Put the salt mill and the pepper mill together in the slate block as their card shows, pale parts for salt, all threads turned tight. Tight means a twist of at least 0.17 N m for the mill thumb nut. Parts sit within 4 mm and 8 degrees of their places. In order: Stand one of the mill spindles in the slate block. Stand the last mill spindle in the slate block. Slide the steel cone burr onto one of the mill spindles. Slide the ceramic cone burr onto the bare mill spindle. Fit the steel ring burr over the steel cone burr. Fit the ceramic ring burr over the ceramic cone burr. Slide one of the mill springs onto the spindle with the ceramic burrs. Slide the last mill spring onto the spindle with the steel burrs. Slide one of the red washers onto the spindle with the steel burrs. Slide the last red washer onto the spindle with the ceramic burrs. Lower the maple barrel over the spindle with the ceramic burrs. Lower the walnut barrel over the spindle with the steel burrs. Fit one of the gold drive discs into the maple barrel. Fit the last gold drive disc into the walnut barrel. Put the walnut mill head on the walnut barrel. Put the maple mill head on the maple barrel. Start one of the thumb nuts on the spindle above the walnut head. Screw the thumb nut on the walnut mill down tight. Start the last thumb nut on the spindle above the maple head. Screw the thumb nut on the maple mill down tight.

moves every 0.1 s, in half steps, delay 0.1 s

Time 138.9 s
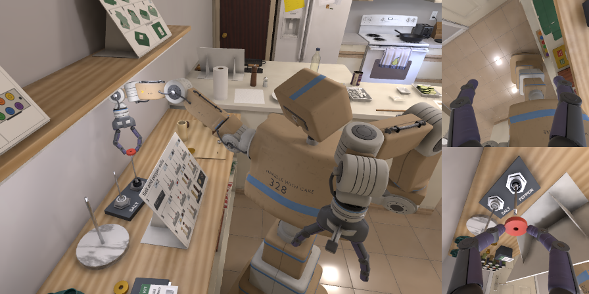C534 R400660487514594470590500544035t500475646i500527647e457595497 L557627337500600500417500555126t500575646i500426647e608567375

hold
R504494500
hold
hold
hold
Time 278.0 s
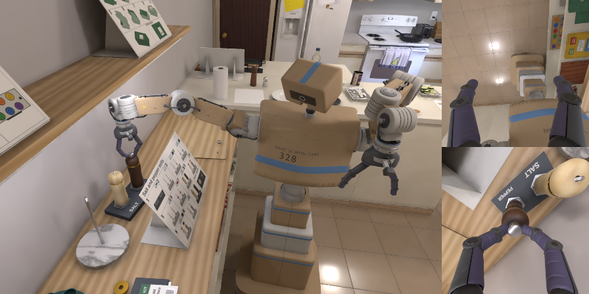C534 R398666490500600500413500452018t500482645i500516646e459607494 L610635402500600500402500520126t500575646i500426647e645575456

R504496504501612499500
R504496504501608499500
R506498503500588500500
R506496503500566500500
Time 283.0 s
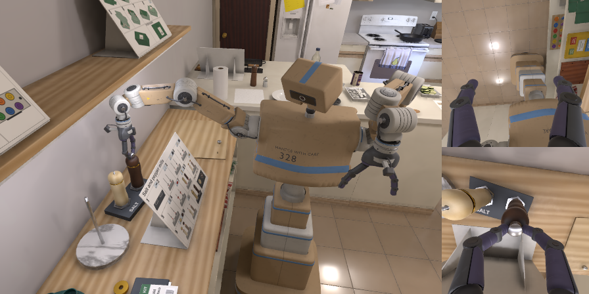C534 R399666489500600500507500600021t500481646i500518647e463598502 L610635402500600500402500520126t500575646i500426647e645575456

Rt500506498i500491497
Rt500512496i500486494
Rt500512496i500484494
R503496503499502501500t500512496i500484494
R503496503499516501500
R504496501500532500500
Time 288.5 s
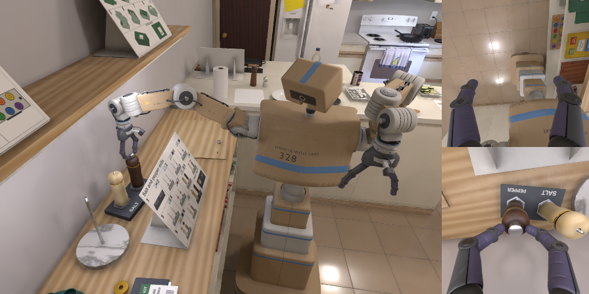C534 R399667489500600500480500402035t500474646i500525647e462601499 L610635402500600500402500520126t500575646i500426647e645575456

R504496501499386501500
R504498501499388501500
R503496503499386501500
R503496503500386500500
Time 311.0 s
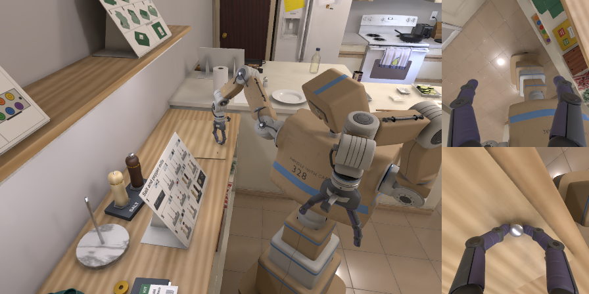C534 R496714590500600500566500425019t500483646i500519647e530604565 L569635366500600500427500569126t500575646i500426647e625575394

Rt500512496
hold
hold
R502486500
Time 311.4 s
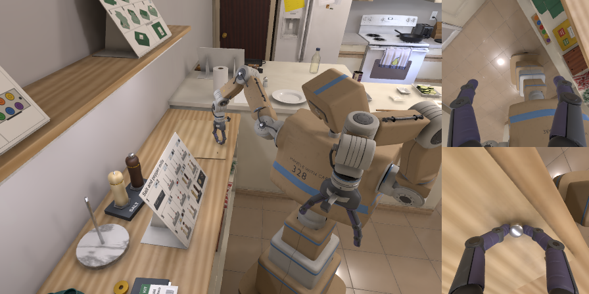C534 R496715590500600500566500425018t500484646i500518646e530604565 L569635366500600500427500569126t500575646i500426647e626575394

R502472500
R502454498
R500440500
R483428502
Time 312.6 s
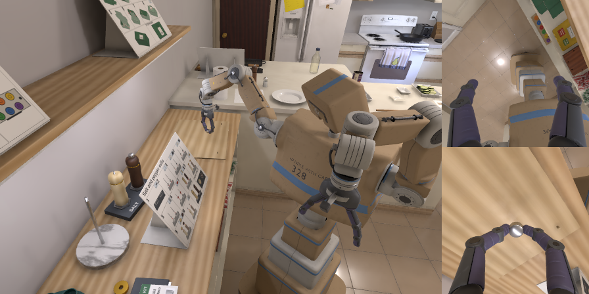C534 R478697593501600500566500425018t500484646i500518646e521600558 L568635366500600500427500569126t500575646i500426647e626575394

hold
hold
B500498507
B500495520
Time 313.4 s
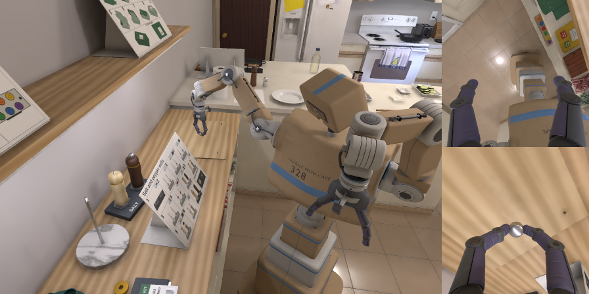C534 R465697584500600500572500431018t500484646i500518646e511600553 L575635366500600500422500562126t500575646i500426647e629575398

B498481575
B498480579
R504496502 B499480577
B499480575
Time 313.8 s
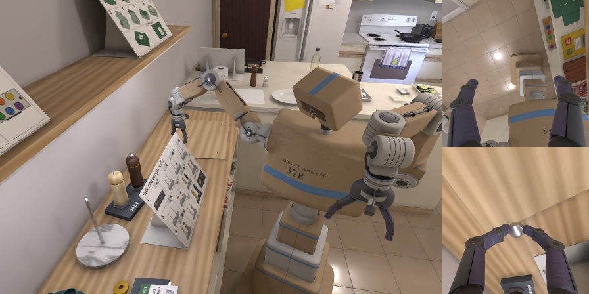C534 R438697558500600500585500447018t500484646i500518646e489600537 L590635367500600500410500545126t500575646i500426647e637575410

B499483568
B499485560
B499488549
B499491534
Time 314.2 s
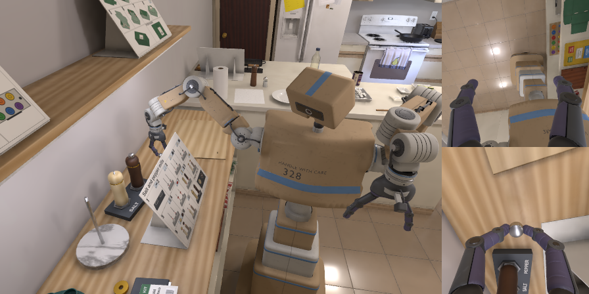C534 R417697528500600500594500465018t500484646i500518646e471600518 L604635371500600500403500526126t500575646i500426647e641575422

B499495519
hold
hold
hold
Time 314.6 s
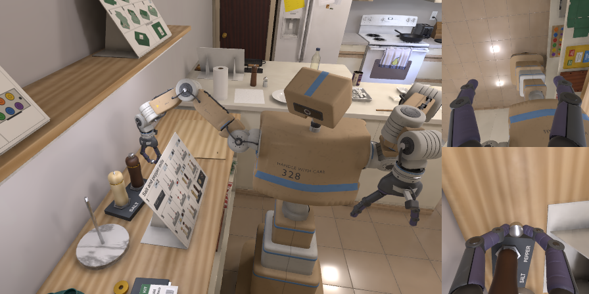C534 R411697517500600500596500471018t500484646i500518646e466600511 L608635373500600500402500519126t500575646i500426647e642575427

hold
hold
R501476501
R503452503
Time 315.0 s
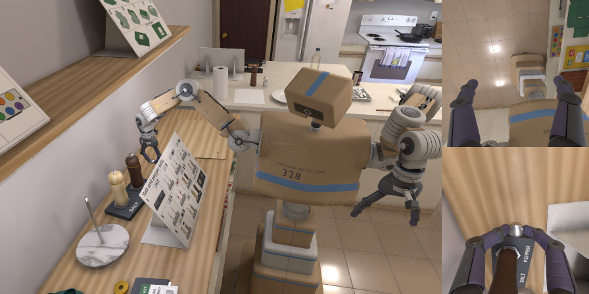C534 R412697518500600500596500471018t500484646i500518646e466600511 L608635373500600500402500520126t500575646i500426647e642575427

R504424501
R503404500500496500500
R496390496500494500500
R486390492499490499500
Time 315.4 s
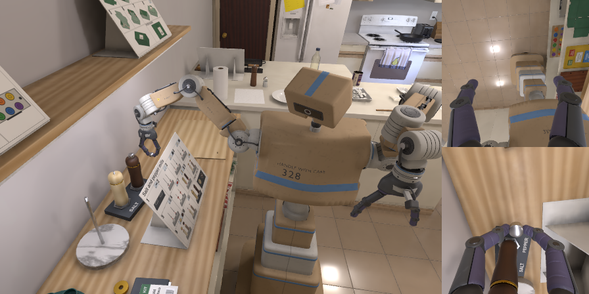C534 R412683518500600501596501472018t500484646i500518646e470594508 L608635373500600500402500520126t500575646i500426647e642575427

R467400476499486499500
R447414465499480499500
R426440450500472500500
R417470442500466500500
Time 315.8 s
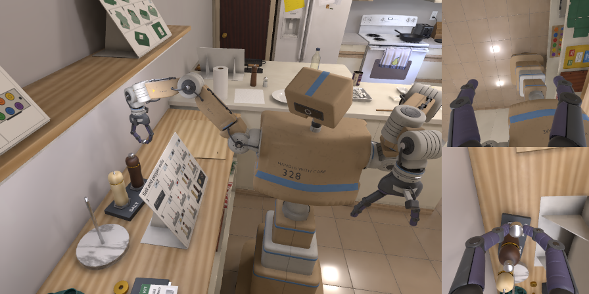C534 R405663513500600500598500481018t500484646i500518646e468591497 L608635373500600500402500520126t500575646i500426647e642575427

R417488431499460501500
R427496423499454501500
R449500412499450501500
R470500401499446501500
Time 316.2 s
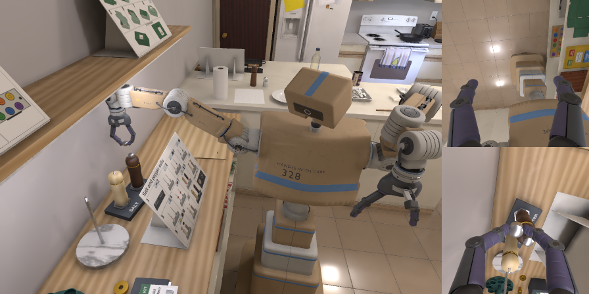C534 R388659499500600501600500509018t500484646i500518646e455606487 L608635373500600500402500520126t500575646i500426647e642575427

R497498394496444501500
R517498394496446501500
R528496394496448501500
R531498399497454500500
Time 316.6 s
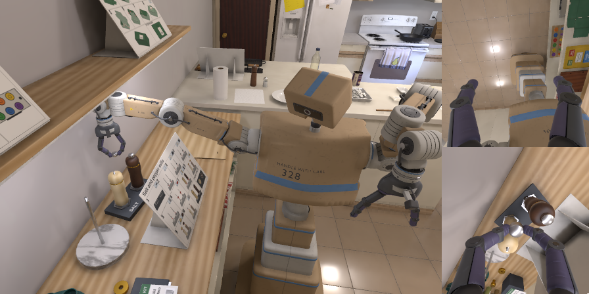C534 R385659478500600501589499545018t500484646i500518646e453608478 L608635373500600500402500520126t500575646i500426647e642574427

R524502423497470500500
R519506446497484500500
R511504474
R508500491
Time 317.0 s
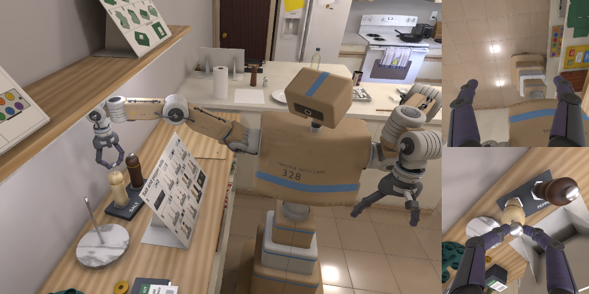C534 R390660461500600501577499564018t500484646i500518646e457602471 L608635373500600500402500520126t500575646i500426647e642574427

hold
hold
hold
hold
hold
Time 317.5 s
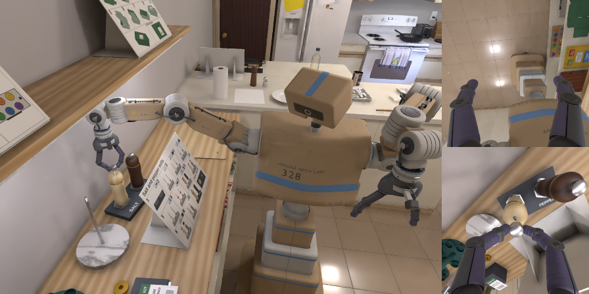C534 R390660459500600500576500565018t500484646i500518646e458602471 L608635373500600500402500520126t500575646i500426647e642574427

hold
Rt500512495i500485495
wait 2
R500500506
R496506510
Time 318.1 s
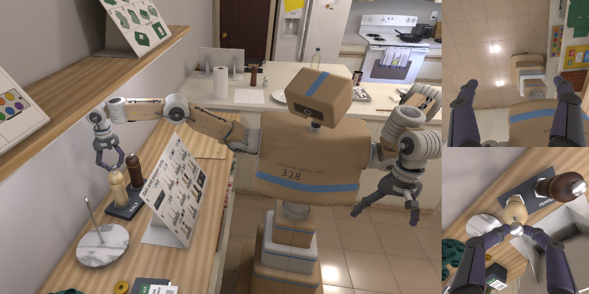C534 R390660459500600500576500565018t500484646i500519647e458602471 L608635373500600500402500520126t500575646i500426647e642574427

R494512509
R496514507
R501514504
R506512503
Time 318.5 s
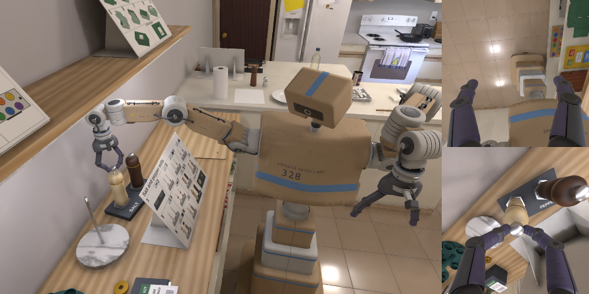C534 R388663461500600500576500565018t500485646i500519647e456604471 L608635373500600500402500520126t500575646i500426647e642574427

R504508501
R503508503
hold
hold
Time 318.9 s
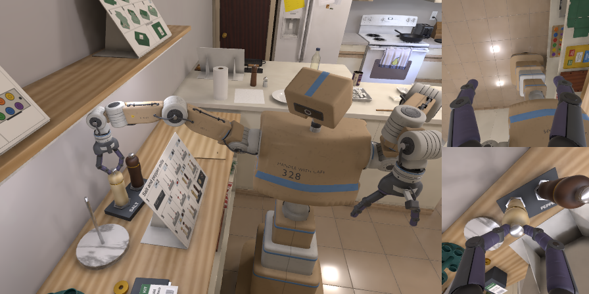C534 R388666461500600500576500565018t500484646i500519647e456604472 L608635373500600500402500520126t500575646i500426647e642574427

hold
R504498501500514500500
R503498503500532500500
R503498503500554500500
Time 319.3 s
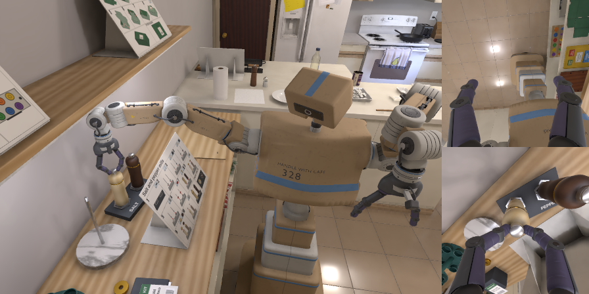C534 R388666461500600500578500563018t500484646i500519647e456604471 L608635373500600500402500520126t500575646i500426647e642574427

R504498504500572500500
R504498504500590500500
R504498504500604500500
R504498504501610501500
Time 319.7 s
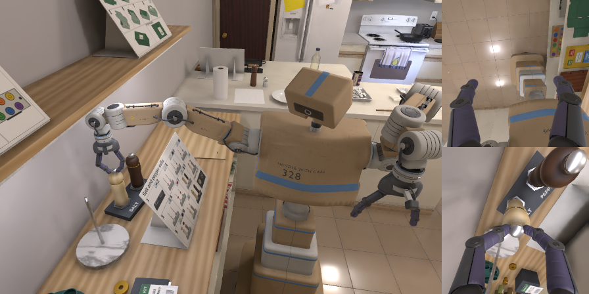C534 R388666461500600500598500519018t500485646i500519647e456605470 L608635373500600500402500520126t500575646i500426647e642574427

R504498504501612501500
R504498504500610500500
R506498506500610500500
R506498506500610500500
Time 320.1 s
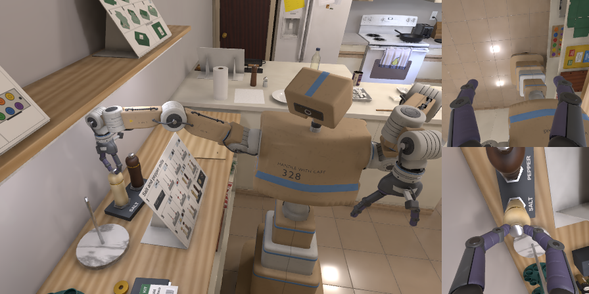C534 R388666461500600500582500443018t500485646i500519647e455608468 L608635373500600500402500520126t500575646i500426647e642574427

R506498503500610500500
R507498501499612499500
R507498504500612500500e487542485
R507498504500610500500
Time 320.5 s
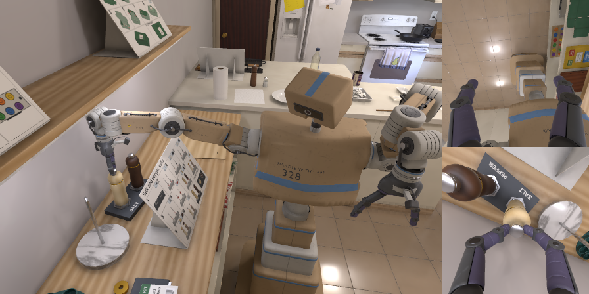C534 R389666462500600500518500402018t500485646i500519647e453613465 L608635373500600500402500520126t500575646i500426647e642574427

R507498501500610500500e493524493
R507498501499612499500
R507498501499612499500e499504499
R507498501499614499500
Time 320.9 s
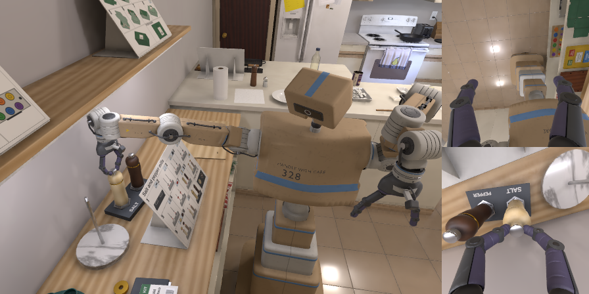C534 R389666462499600500444499417018t500485646i500519647e451618463 L608635373500600500402500520126t500575646i500426647e642575427

R507498501500614500500e500500497
R506500500500610500500e500498500
R506498500500610500500
R506498500500592500500
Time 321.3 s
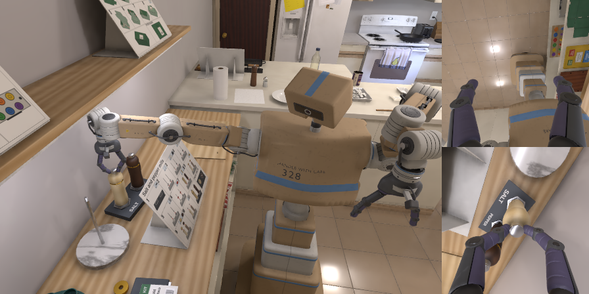C534 R389666461499600500402499483018t500485646i500519647e451618463 L608635373500600500402500520126t500575646i500426647e642574427

R504498501500570500500
R504498501499536499500
R504498501499514499500
R506498503
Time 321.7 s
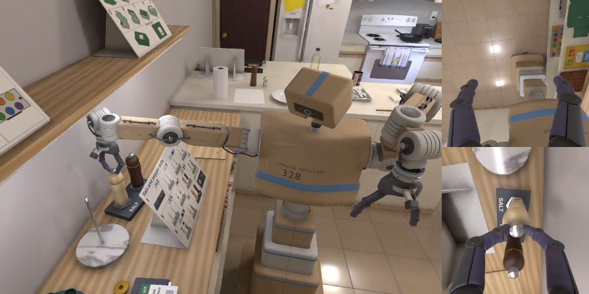C534 R389666461500600500405500532018t500485646i500519647e451620463 L608635373500600500402500520126t500575646i500426647e642574427

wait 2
Rt500508497i500487496
Rt500503499i500496499
Rt500499500i500501500
R506498503500496500500t500497500i500503500
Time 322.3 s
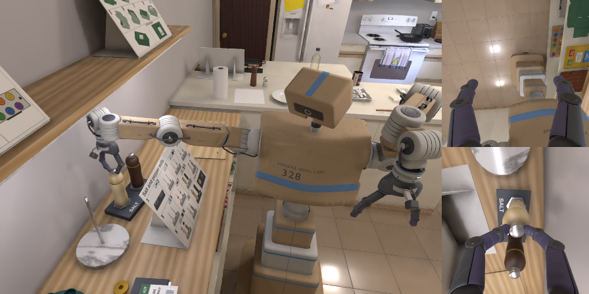C534 R389666461500600500406500533019t500484646i500520647e451620463 L608635373500600500402500520126t500575646i500426647e642574427

R504498501500474500500t500495500i500504500
R504498501500446500500t500490500i500507500
R506496503500416500500t500492500
R506494503499398501500i500502500
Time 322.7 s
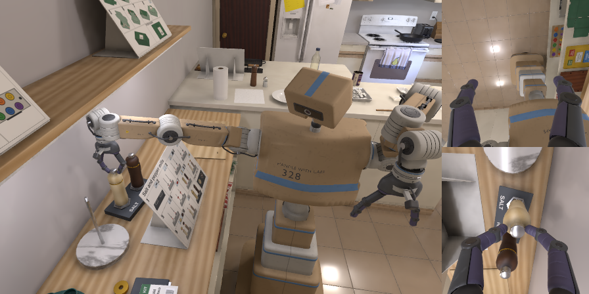C534 R389667461500600500400500508032t500476646i500526647e451619463 L608635373500600500402500520126t500575646i500426647e642574427

R506494503499388501500t500499500i500499500
R504496501500386500500
R504496501501386501500
R504496501501386501500
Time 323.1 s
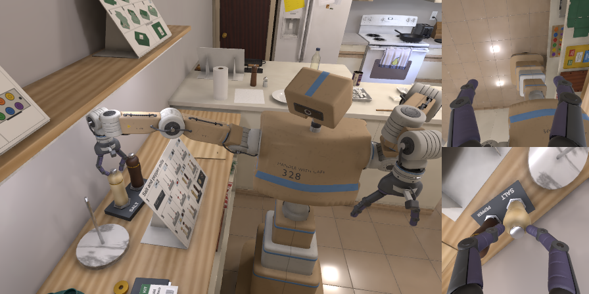C534 R389666461501600500424500435036t500474646i500526647e453613465 L608635373500600500402500520126t500575646i500426647e642574427

R506496503499388501500
R506496503499386501500
R504496501500390500500
R504496501500388500500
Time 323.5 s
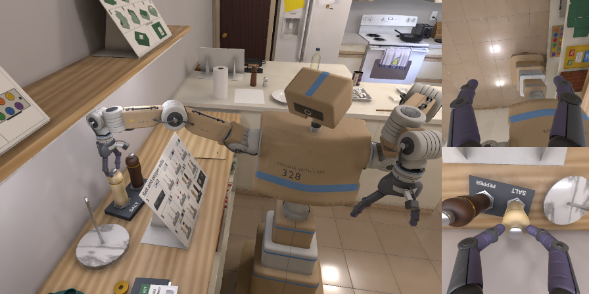C534 R390666461500600500494500400035t500474646i500526647e456606468 L608635373500600500402500520126t500575646i500426647e642574427

R503496503500388500500
R503496503499388501500
R503496503499386501500
R504496501499388501500
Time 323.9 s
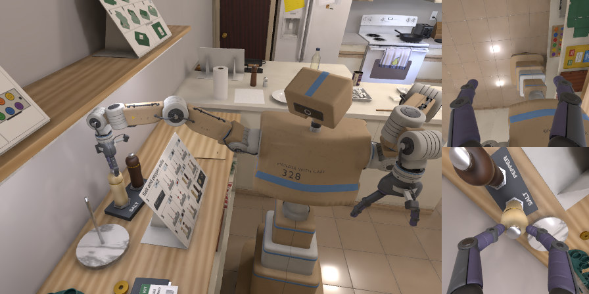C534 R390666461500600500567500426035t500474646i500526647e457603470 L608635373500600500402500520126t500575646i500426647e642574427

R504494501500388500500
R504494501500390500500
R503496503500388500500
R504498504499388501500
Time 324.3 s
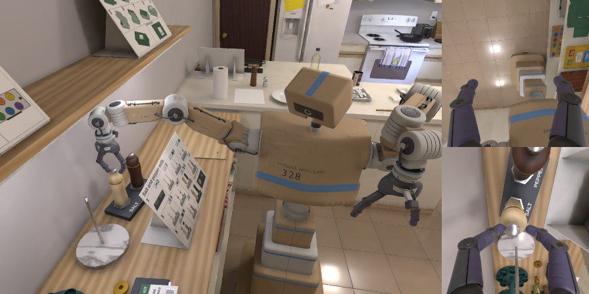C534 R390666461500600500600500496035t500474646i500526647e457603472 L608635373500600500402500520126t500575646i500426647e642574427

R504496504499386501500
R504496501499388501500
R504496501500386500500
R503496503500390500500
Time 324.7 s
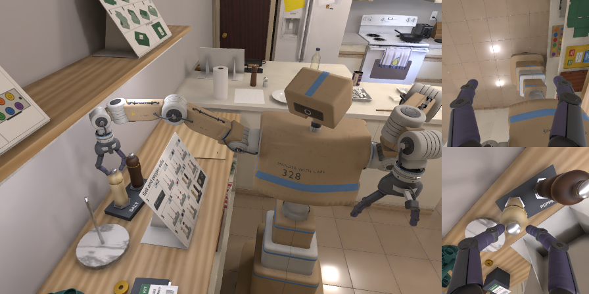C534 R390666461499600500573500569035t500474646i500526647e456604474 L608635373500600500402500520126t500575646i500426647e642574427

R503498503499406499500
R504496501499426499500
R504496501500456500500
R506496503500484500500
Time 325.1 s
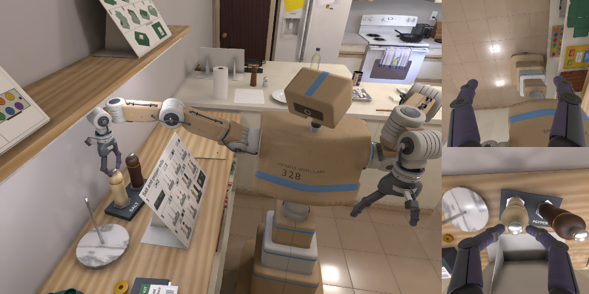C534 R389666461500600500519500598035t500474646i500526647e453609476 L608635373500600500402500520126t500575646i500426647e642574427

R506498503
hold
hold
R500498503
R497498503
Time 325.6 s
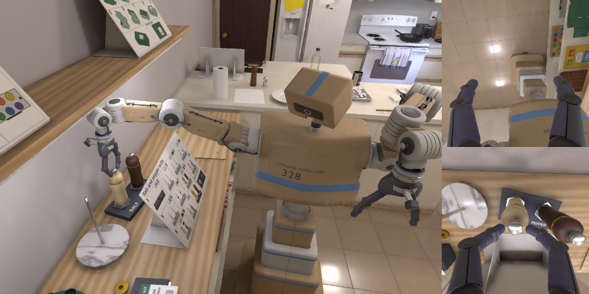C534 R389666461500600500516500599035t500474646i500526647e453610476 L608635373500600500402500520126t500575646i500426647e642574427

hold
hold
hold
Rt500505500i500494500
R504496504
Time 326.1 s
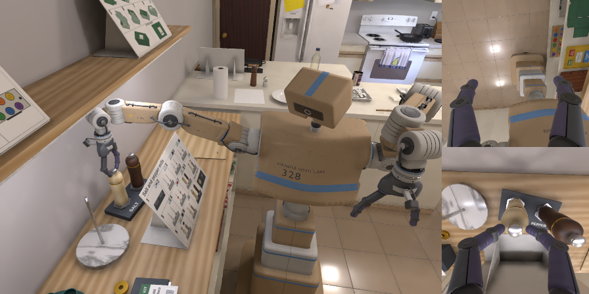C534 R389666461500600500516500599035t500474646i500526647e452611477 L608635373500600500402500520126t500575646i500426647e642574427

Rt500505500i500494500
R503496503t500505500i500494500
Rt500505500i500494500
Rt500501500i500494500
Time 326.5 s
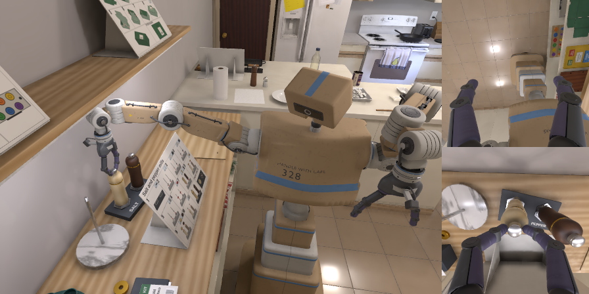C534 R388666461500600500516500599023t500480646i500519647e452611477 L608635373500600500402500520126t500575646i500426647e642574427

R506496503t500502499i500495498
Rt500507497i500490495
Rt500512495i500485493
Rt500512495i500484493
R506494503499502501500
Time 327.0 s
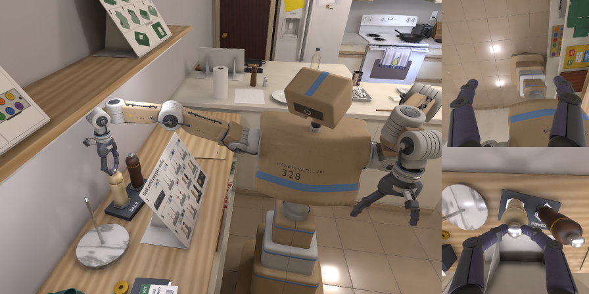C534 R388666461500600500516500599018t500481646i500516646e452611477 L608635373500600500402500520126t500575646i500426647e642574427

R506494503499516501500t500511496
R506494503500532500500
R504494501500554500500
R506494500500572500500
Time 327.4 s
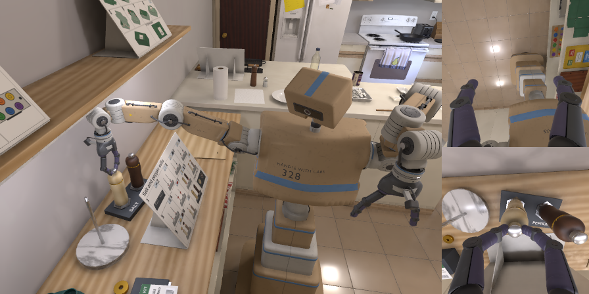C534 R388666461500600500527500596018t500482645i500516646e452610476 L608635373500600500402500520126t500575646i500426647e642574427

R507494501500588500500
R506496503500600500500
R504494501501608501500
R504494501501610501500
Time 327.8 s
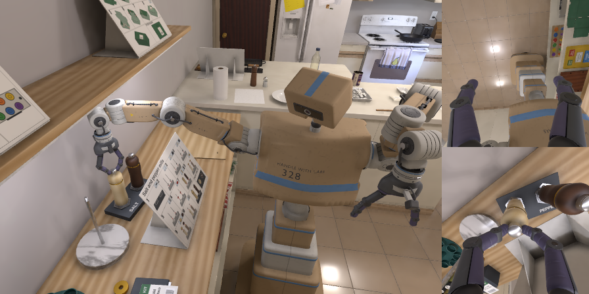C534 R389666461501600500576500565018t500482645i500516646e454606475 L608635373500600500402500520126t500575646i500426647e642574427

R504496501501610501500
R504496501500608500500
R504494501500610500500
R503496503501608501500
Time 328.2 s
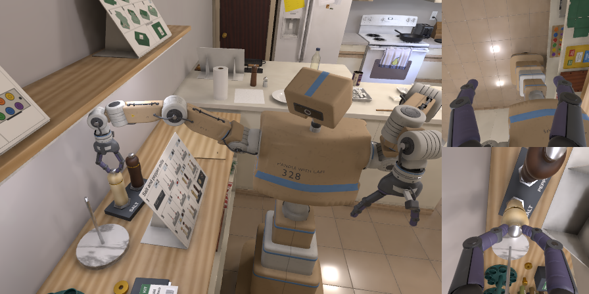C534 R389666461500600500600500493018t500482645i500516646e456604472 L608635373500600500402500520126t500575646i500426647e642574427

R503496503501608501500
R504496501500608500500
R506496503500610500500
R506496503500610500500
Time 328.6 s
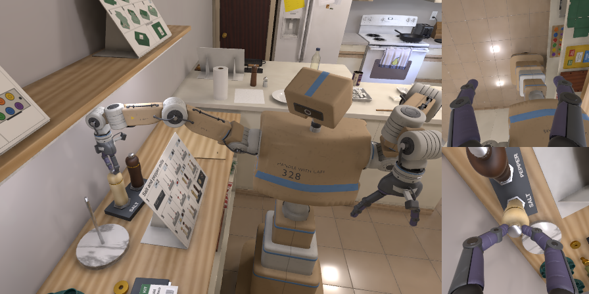C534 R388666461500600500567500425018t500482645i500516646e456605470 L608635373500600500402500520126t500575646i500426647e642574427

R504496501500610500500
R504496501500608500500
R504496504501608499500
R506496503501608499500
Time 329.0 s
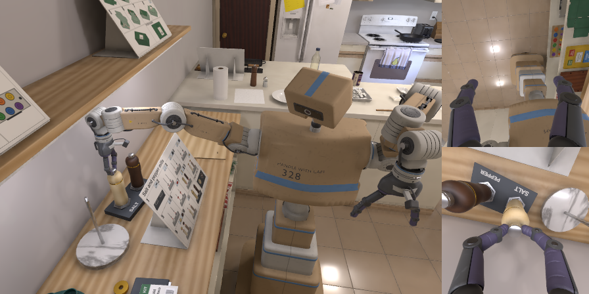C534 R388666461500600499495499400018t500482645i500516646e454609467 L608635373500600500402500520126t500575646i500426647e642574427

R506496503500608500500
R506496503500610500500
R506496503500608500500
R506496503500610500500
